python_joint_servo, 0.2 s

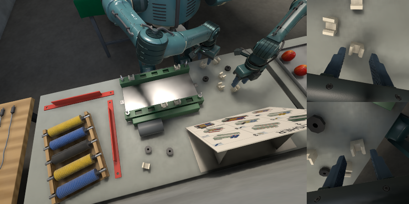R joints 92 -12 -108 106 -91 58 -6, 199 157 887, -14 20 -97, -83 -56 0, 46. L joints 94 62 -112 119 82 -73 -116, 381 260 883, 0 0 -100, -10 100 0, 46. Torso joints 402. Base. Camera 690 -198 1491, -46 5 -89, 23 97 -7
right.servo_j([1.610, -0.215, -1.879, 1.858, -1.594, 1.005, -0.105])
right.gripper.move(0.046)
left.servo_j([1.647, 1.075, -1.963, 2.083, 1.435, -1.270, -2.020])
left.gripper.move(0.046)
torso.move(0.402)
base.move(0.000, 0.000, 0.000)

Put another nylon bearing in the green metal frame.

right.servo_j([1.592, -0.228, -1.903, 1.848, -1.619, 0.990, -0.086])
left.servo_j([1.625, 1.058, -1.968, 2.063, 1.420, -1.250, -2.022])
